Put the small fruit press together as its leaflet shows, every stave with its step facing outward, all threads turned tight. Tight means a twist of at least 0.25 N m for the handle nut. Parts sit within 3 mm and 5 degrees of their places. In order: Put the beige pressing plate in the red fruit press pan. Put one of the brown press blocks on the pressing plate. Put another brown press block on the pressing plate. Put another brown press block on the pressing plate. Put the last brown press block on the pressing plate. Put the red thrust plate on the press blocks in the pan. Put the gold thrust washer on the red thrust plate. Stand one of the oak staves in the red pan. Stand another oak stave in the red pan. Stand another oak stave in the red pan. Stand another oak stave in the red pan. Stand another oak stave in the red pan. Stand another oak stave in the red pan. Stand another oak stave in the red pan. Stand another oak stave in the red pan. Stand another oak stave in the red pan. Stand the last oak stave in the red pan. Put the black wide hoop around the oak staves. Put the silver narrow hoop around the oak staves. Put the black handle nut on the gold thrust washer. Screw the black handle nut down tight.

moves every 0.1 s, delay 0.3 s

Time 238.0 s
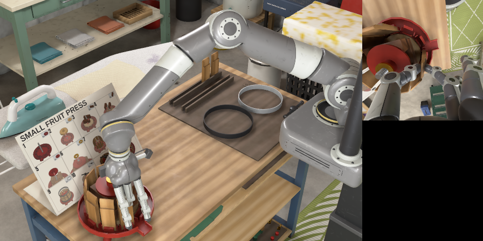C538 R456776512499600500549501413004t500485675i530599675m500512678r470599675e530658554

Rt500499500i500506497m500503500r500506497
Rt500499500i500513492r500513492
R500500500
R500496500
R501491501
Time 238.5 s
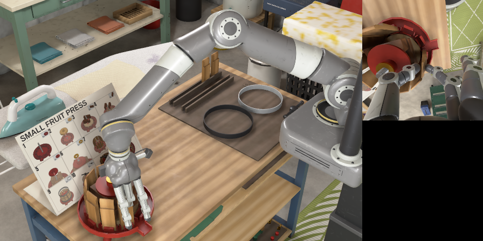C538 R456776512499600500549501413010t500482675i530600675m500516678r470599675e530658554

R502485503500502500500i500507495r500507495
R503481507500506500500t500499501i500509493r500509493
R508484516500514499500i500509492m500501500r500510492
R514489527500523499500t500495501i500506494m500504500r500507494
R520491538500533500500t500495500i500505496m500505500
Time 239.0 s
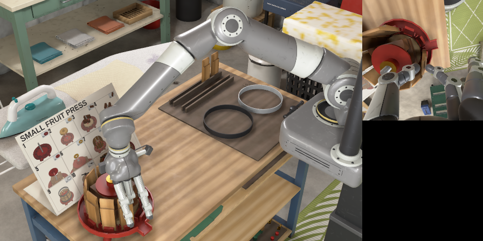C538 R456773512499600500548501412013t500481675i530612667m500517678r470612667e531655555

R523490547500540500500r500502498
R526489551499544500500m500502500e526471523
R527489552500545499500r500501499e527472521
R527488553500546499500e527473515
R526488552500546499500
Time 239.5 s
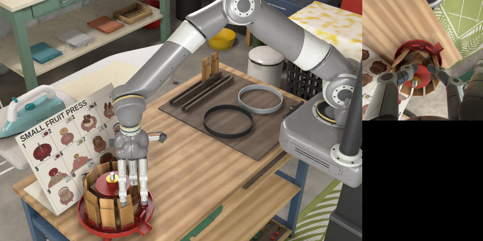C538 R463765526499600501507501400020t500477676i530625657m500521678r470623658e540642562

R527489552500545499500
R527489553500545499500
R527488553500546499500
R526488552500546499500
R526489552500545499500
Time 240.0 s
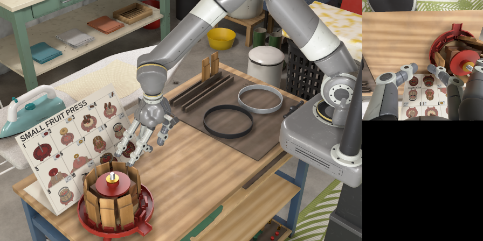C538 R480758557500600500422500438023t500476676i530624657m500522678r470624657e556627571

R527489553500545500500
R527489553500545500500
R526489550500544499500
R523490545500539499500
R519493539501534499500
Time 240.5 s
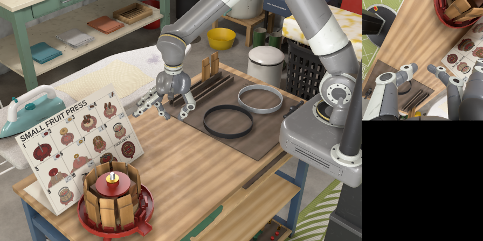C538 R495751587499600500403500523023t500476676i530624657m500522678r470624657e570618573

R515499529501526499500
R510505520500517500500
R505510511500509500500
R502511504
R501507501
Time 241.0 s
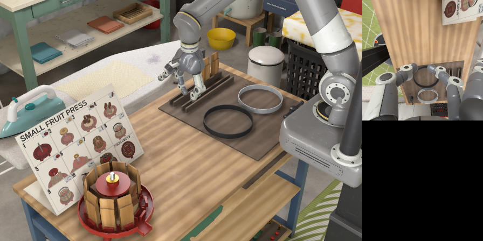C538 R507746610500600500441500581023t500476676i530624657m500522678r470624657e576615575

R500503500
hold
hold
B496500500
B484500500
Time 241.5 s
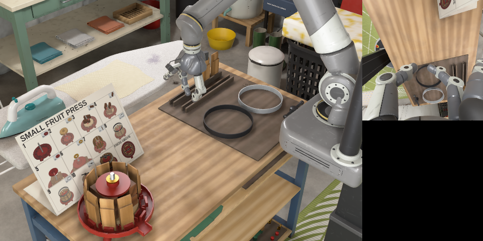C538 R509749613500600500448500585023t500476676i530624657m500522678r470624657e574616577

B469500500
B456500500
B450500501
B450500501
B456500500
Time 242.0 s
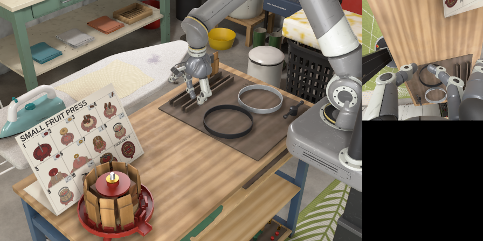C538 R513750608500600499447501585023t500476676i530624657m500522678r470624657e579616572

B468500500
B484500500
B496500497
B500500488
B501500477
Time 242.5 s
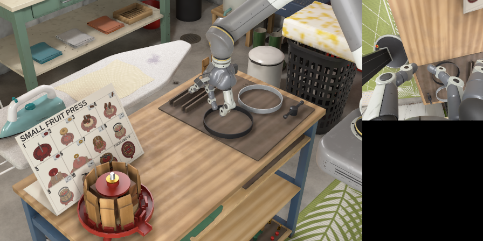C538 R532749590500600500447500585023t500476676i530624657m500522678r470624657e597616555

R503500500 B500500467
R502501501500501500500 B500500458
B500500450
R500501501 B500500442
B500500435
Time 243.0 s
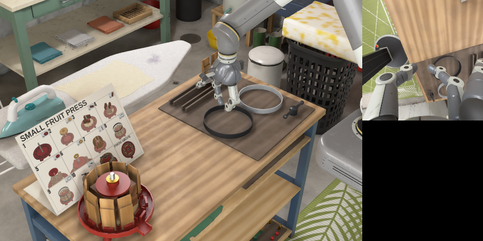C538 R537749597500600500453500588023t500476676i530624657m500522678r470624657e600616557

B500500430
B500500426
B500500423
R501501500 B500500422
B500500422
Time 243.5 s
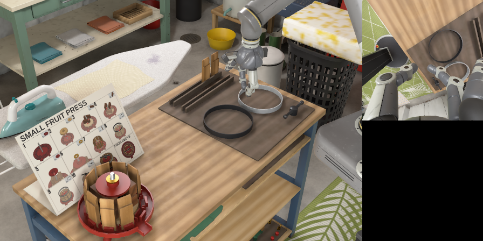C538 R559749622500600500475500597023t500476676i530624657m500522678r470624657e611616568

B500500424
B500500427
B500500431
B500500436
B500500444
